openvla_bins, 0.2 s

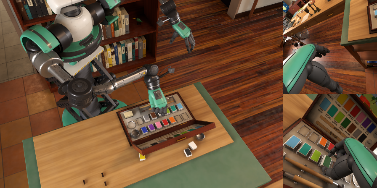R 91 83 1234, 0 62 79, 38 73 -57, 18, tips 16 23 124, 16 67 125, 6 45 63, -10 42 56, -22 42 51. L 211 -259 1376, 1 61 79, -82 -45 36, 96, tips 15 12 123, 21 -106 124, 4 -106 125, -13 -107 122, -28 -104 102. Base. Camera 1075, 0 -61 -79

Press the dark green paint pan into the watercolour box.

128 130 130 128 128 128 7 128 128 128 128 128 128 128 128 128 128 128 128 128 128 128 128 128 128 128 128 128 255 128 128 128 128 128 128 128 128 128 128 128 128 128 128 128 128 128 128
